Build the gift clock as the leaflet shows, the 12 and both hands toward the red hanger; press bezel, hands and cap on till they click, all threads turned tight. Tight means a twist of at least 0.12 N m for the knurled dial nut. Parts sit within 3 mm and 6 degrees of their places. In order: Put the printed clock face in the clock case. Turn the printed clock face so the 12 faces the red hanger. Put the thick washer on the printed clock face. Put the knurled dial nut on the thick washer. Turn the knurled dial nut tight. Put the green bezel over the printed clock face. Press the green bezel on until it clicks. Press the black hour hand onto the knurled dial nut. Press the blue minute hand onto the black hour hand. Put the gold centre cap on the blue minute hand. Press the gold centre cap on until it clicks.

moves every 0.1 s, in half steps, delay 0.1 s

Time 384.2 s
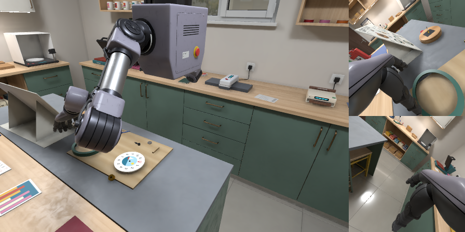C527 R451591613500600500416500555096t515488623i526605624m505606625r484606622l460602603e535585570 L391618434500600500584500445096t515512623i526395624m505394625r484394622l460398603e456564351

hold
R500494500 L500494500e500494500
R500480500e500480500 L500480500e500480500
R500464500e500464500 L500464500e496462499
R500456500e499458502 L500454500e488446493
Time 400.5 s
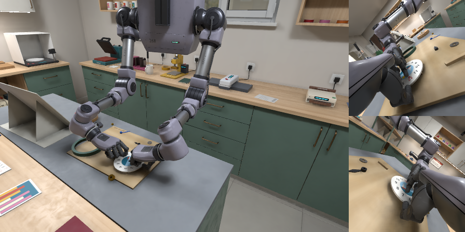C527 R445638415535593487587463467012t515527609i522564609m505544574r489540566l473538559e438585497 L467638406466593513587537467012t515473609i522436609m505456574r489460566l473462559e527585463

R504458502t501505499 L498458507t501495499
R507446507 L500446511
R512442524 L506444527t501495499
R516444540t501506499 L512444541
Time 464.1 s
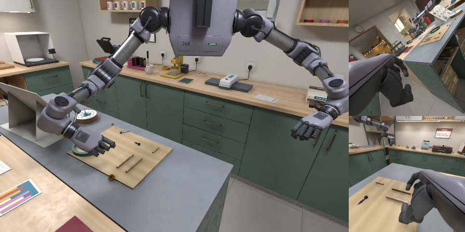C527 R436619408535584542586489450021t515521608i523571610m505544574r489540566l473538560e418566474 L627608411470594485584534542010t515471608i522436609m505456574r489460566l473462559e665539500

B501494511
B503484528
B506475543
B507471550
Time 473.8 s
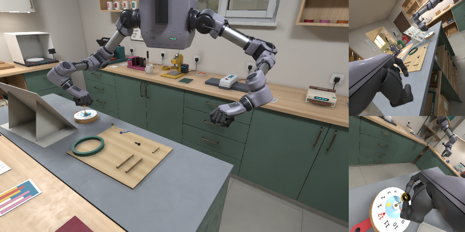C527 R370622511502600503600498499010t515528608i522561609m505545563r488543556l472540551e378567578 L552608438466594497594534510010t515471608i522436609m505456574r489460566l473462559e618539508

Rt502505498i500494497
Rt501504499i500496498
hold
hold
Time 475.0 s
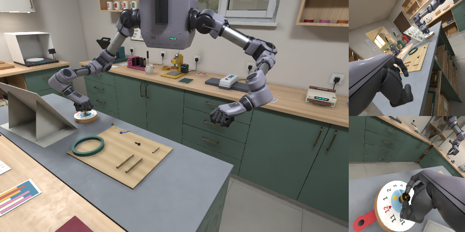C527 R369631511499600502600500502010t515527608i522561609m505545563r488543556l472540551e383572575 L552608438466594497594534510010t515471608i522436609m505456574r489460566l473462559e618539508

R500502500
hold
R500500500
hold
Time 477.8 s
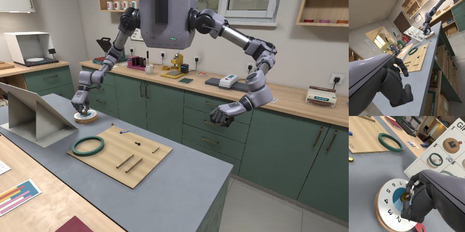C527 R367634512501600500480501402009t514529608i522561609m505545563r488543556l472540550e396567611 L552608438466594497594534510010t515471608i522436609m505456574r489460566l473462559e618539508

R503504503501612502500t502508497i499490495
R504504505501614502500i499491495
R505504503501614502500t502508497
R507504502503610500500i499492496
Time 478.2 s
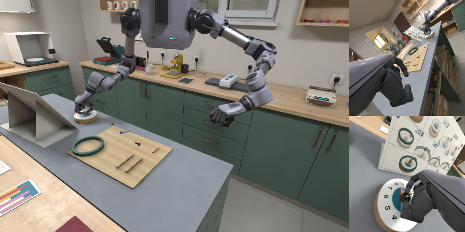C527 R367634513501600499414500449009t515528608i522561609m505545563r488543555l472540550e421583599 L552608438466594497594534510010t515471608i522436609m505456574r489460566l473462559e618539508

R507502502503614500500
R507502499503614500500t502509497
R506504498503610500500
R506502498503598500500
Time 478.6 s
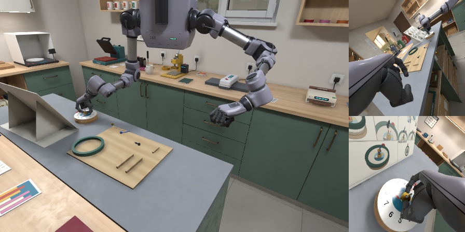C527 R368634513500600499408501540010t515528608i522561609m505545563r488543555l472540550e429590576 L552608438466594497594534510010t515471608i522436609m505456574r489460566l473462559e618539508

R506502498503554500500t503509497i499491495
R503502497502518499500i499490495
Rt503509497
R502502499
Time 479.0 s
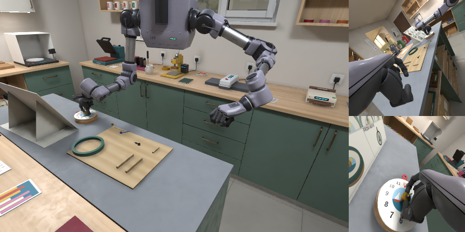C527 R369634513499600499435500576009t515528608i522561609m505545563r488543555l472540550e426590565 L552608438466594497594534510010t515471608i522436609m505456574r489460566l473462559e618539508

R502502499502500499500
hold
Rt502506498i500494497
R502502499500496500500t500501500i500499500
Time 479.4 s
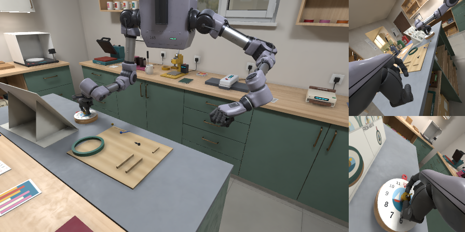C527 R369634513500600500435500576009t515528608i522561609m505545563r488543555l472540550e426590564 L552608438466594497594534510010t515471608i522436609m505456574r489460566l473462559e618539508

R502500499500476500500t500499500i500501500
R499500498502436499500
R497500500502404499500t500499500i500501500
R498498501500392500500t500498500
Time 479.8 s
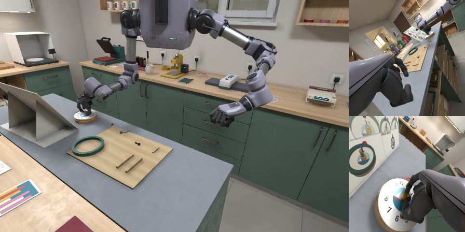C527 R368634513500600500414500551012t515527608i522563609m505545563r488543555l472540550e428590569 L552608438466594497594534510010t515471608i522436609m505456574r489460566l473462559e618539508

R497496500498388501500t500495500i500503500
R497496500497390500500t500494500i500506499m500499505r500498504l500499504
R499498498497390500500t501497500i501507499m500499506r500497506l501498505
R499498498499392498500t500501500i500504500m500501507r500497507l501498506
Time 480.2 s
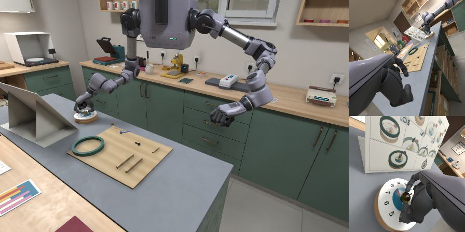C527 R368633513500600501404500471019t515522608i523567609m505544565r488542557l472539552e426586592 L552608438466594497594534510010t515471608i522436609m505456574r489460566l473462559e618539508

R497498497499388498500i500501501m500500506r500499506l500499505
R497498497497388500500i500499501m500500505r500500505
R500500497499394498500t500501500m500499504l500500502
R500500497499398498500l500500501
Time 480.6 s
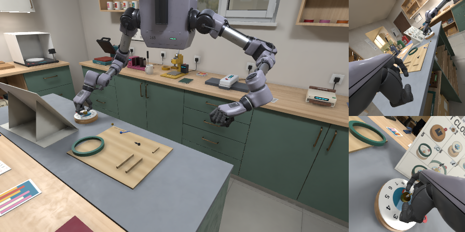C527 R368633512499600501458501409018t515523608i523569610m505544573r489540565l473538558e405572610 L552608438466594497594534510010t515471608i522436609m505456574r489460566l473462559e618539508

R497498497499404498500
R499500498500406497500l500500501
R499498496500408497500
R500498497500406497500
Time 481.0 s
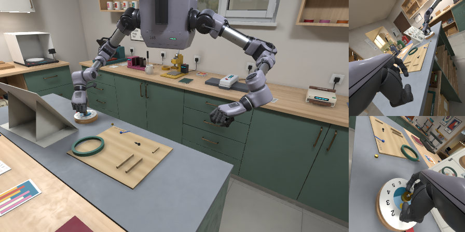C527 R368634512499600501529501404017t515524608i523569610m505543574r489540566l473538559e382558608 L552608438466594497594534510010t515471608i522436609m505456574r489460566l473462559e618539508

R503496497500396497500
R505496496500392497500
R505498496500388497500
R504498499502388499500
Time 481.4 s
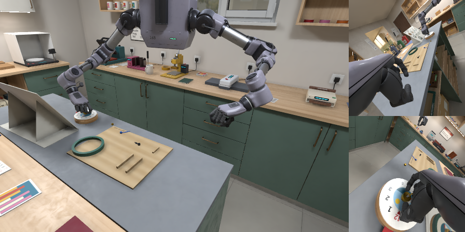C527 R368633511499600499588501453017t515524608i523569610m505543574r489540566l473538560e378562593 L552608438466594497594534510010t515471608i522436609m505456574r489460566l473462559e618539508

R504498499503390500500
R504498499504418499500
R504498499504460499500
hold
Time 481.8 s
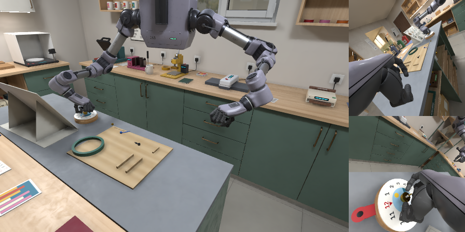C527 R369633511500600499598500518017t515524608i523569610m505543574r489540566l473538560e385574572 L552608438466594497594534510010t515471608i522436609m505456574r489460566l473462559e618539508

hold
hold
hold
R500500500500502500500t501501501i500498500
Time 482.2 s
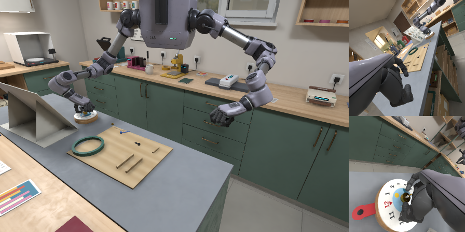C527 R369633511500600500598500519017t515524608i523569610m505543574r489540566l473538560e386575570 L552608438466594497594534510010t515471608i522436609m505456574r489460566l473462559e618539508

R499500498500506500500t500504501i499495500
R497500500500510500500t500504500
R498500501500522500500t500504500i500495500
R498500501500556500500i499496500
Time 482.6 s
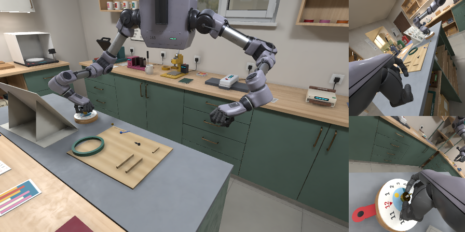C527 R369633511500600500599500515012t515527609i523565610m505543574r489540566l473538560e386574571 L552608438466594497594534510010t515471608i522436609m505456574r489460566l473462559e618539508

R497502500500588500500t501499499i500498499
R496500501499604498500t502510496i499489494m500500498r500500498l500500498
R497500503497608500500t503519490i498481487m500500497r500500497
R495500504498608501500t503523489i498479486m500500497l500500497
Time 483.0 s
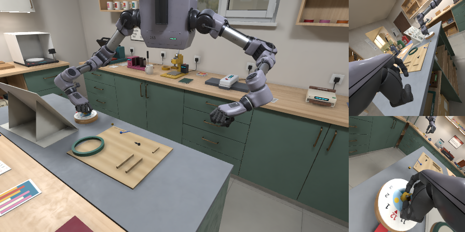C527 R368633511500600501590501457010t515528608i522562609m505543574r489540566l473538559e379566588 L552608438466594497594534510010t515471608i522436609m505456574r489460566l473462559e618539508

R497502503497608500500i498478486m500500497r500500497
R498502504497602500500t504521490i498479487m500500497r500500497l500500498
R500500503497594500500t504519491i498480488m500500497l500500498
R501500502497594500500t504518492i498481489m500500497r500500497l500500498
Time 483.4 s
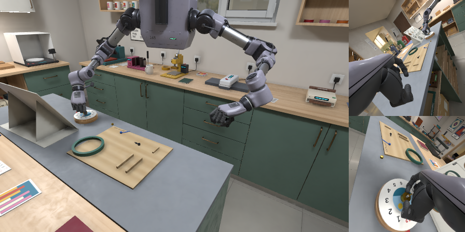C527 R367633512500600501524501403009t514529608i522562610m505544569r489540561l473538556e379556606 L552608438466594497594534510010t515471608i522436609m505456574r489460566l473462559e618539508

R503500503498596501500t504516492i499483490m500500497l500500498
R503502503500600503500t504514493i499485491m500500497r500501497l500501498
R503502503500606503500t504513494i499486492m500500497l500501498
R504502502500606503500t504512495i499487493r500501498l500501498
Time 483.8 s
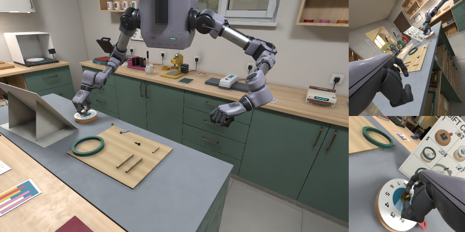C527 R367633512501600500452501412009t514529608i522562610m505544565r488540558l473538553e399569611 L552608438466594497594534510010t515471608i522436609m505456574r489460566l473462559e618539508

R504502502500608503500m500501498r500501499l500501498
R503502500501608502500t503511495i499488493r500501499
R504502499501610502500r500501499l500501499
R504500499501610502500i499488494r500501499
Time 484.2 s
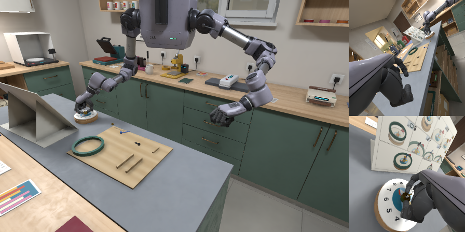C527 R368633513501600500403501475010t515528608i522562610m505545563r488542556l472540551e423584597 L552608438466594497594534510010t515471608i522436609m505456574r489460566l473462559e618539508

R504500499501608502500
R506502498503608500500
R506500498503608500500
R505500496503582500500
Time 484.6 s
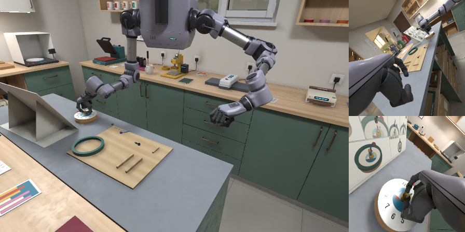C527 R368634513500600499416500555010t514528608i522562610m505545563r488543556l472540551e429590574 L552608438466594497594534510010t515471608i522436609m505456574r489460566l473462559e618539508

R503500497503538500500
hold
hold
hold
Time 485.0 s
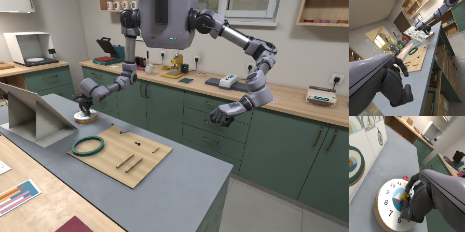C527 R369633513499600500434500575010t515528608i522562610m505545563r488543556l472540551e426590564 L552608438466594497594534510010t515471608i522436609m505456574r489460566l473462559e618539508

Rt502511496i499489494
hold
R502502499
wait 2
R502502499499496498500t501505498i499494497
R502500499499486498500t500499500i500499500
R500500500500450500500i500501500
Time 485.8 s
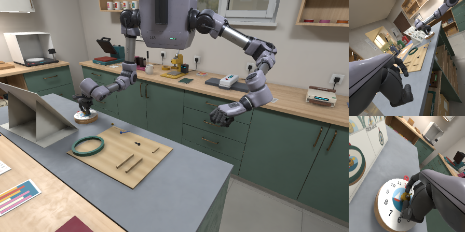C527 R369633513500600500432500574010t515528608i522562610m505545563r488543556l472540551e427590564 L552608438466594497594534510010t515471608i522436609m505456574r489460566l473462559e618539508

R500502500500410500500t500499500
R498500501500394500500t500499500i500501500
R497498500498390501500t500498500i500501500
R496498498497392500500t500495500i500505499m500500501r500500501
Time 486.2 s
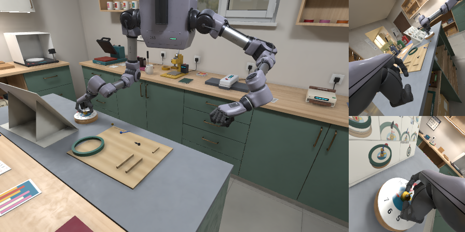C527 R368634513501600501401500516013t515527608i522565610m505545563r488543556l472540551e430590579 L552608438466594497594534510010t515471608i522436609m505456574r489460566l473462559e618539508

R497500500497392500500i500506499m500499505r500498505l500499504
R496498498497390500500t500498500m500498507r500499505
R497498497497392500500i500501500m500499507r500499505l500499504
R499498496497388500500t501501500m500500506r500499505l500499504
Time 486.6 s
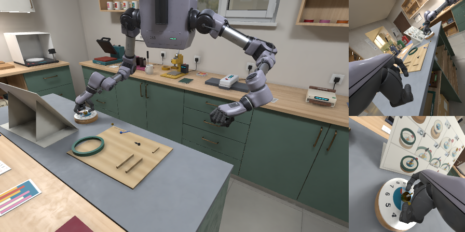C527 R368634512500600501421501438019t515523608i523570610m505543569r488541560l473539554e420582601 L552608438466594497594534510010t515471608i522436609m505456574r489460566l473462559e618539508

R500498497499392498500r500499505l500499504
R500498497499398498500m500500503
R497498497497402497500r500500502l500499502
R499500498500402497500m500500501
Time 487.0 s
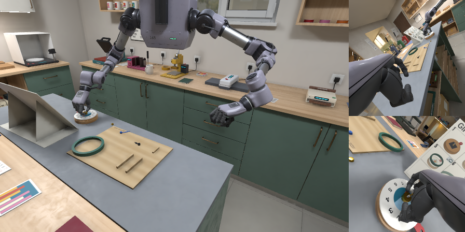C527 R368634512499600501479501402018t516524608i523569610m505543573r489540565l473538558e395566611 L552608438466594497594534510010t515471608i522436609m505456574r489460566l473462559e618539508

R499498498500406497500
R500498497500402497500
R502496496500396497500
R505496496500392497500
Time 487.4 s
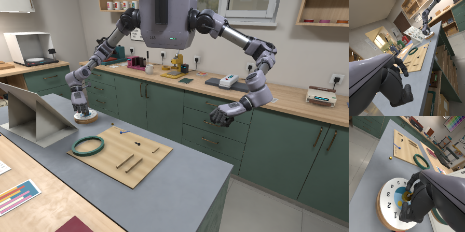C527 R368634511499600501559501419017t516524608i523569610m505543574r489540566l473537559e378557603 L552608438466594497594534510010t515471608i522436609m505456574r489460566l473462559e618539508

R505496496500390497500
R504498499500392497500
R504498499502390499500
R503498500503410500500
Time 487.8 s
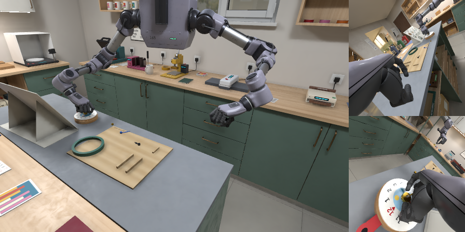C527 R369634511500600499599500489017t516524608i523569610m505543574r489540566l473537559e381569583 L552608438466594497594534510010t515471608i522436609m505456574r489460566l473462559e618539508

R502496499504454499500
hold
hold
hold
